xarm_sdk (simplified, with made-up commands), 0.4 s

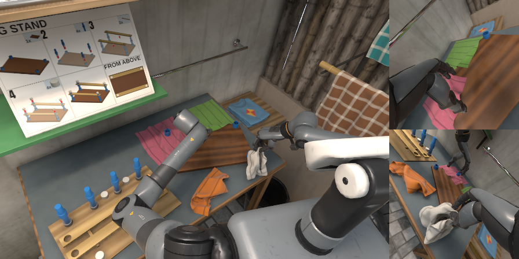R 509 -189 940, 0 0 -100, 67 74 0, 0, tips 21 50 118, 25 65 125, 6 46 124, -13 48 121. L 651 81 915, 1 0 -100, -95 30 -1, 80, tips 16 2 124, 28 -94 125, 6 -95 124, -17 -95 121. Base. Camera -78 283 1730, 67 -20 -71, -22 -97 7
right.set_servo_cartesian([508.8, -189.5, 939.7, 179.7, 0.1, 137.9])
right.set_gripper_position(0)
right.move_thumb(21.2, 50.3, 118.4)
right.move_index(25.1, 64.8, 124.5)
right.move_middle(5.6, 45.8, 123.9)
right.move_ring(-12.6, 48.0, 121.3)
left.set_servo_cartesian([650.5, 80.6, 914.6, -179.6, 0.0, -107.3])
left.set_gripper_position(708)
left.move_thumb(16.3, 1.9, 123.9)
left.move_index(27.9, -94.4, 124.9)
left.move_middle(5.6, -94.7, 124.5)
left.move_ring(-16.9, -94.8, 121.4)
base.move(0.0, 0.0, 0.0)

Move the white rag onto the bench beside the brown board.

right.set_servo_cartesian([501.9, -164.8, 904.3, 179.7, 0.1, 137.9])
right.move_thumb(20.3, 62.4, 112.1)
right.move_index(23.9, 48.0, 118.7)
right.move_middle(5.6, 38.8, 119.6)
right.move_ring(-12.7, 47.9, 121.3)
left.set_servo_cartesian([650.7, 80.7, 914.4, -179.6, 0.0, -107.3])
left.set_gripper_position(707)
left.move_thumb(16.5, 1.8, 124.0)
left.move_index(28.4, -94.5, 124.9)
left.move_middle(5.6, -94.9, 124.5)
left.move_ring(-16.6, -95.0, 121.4)
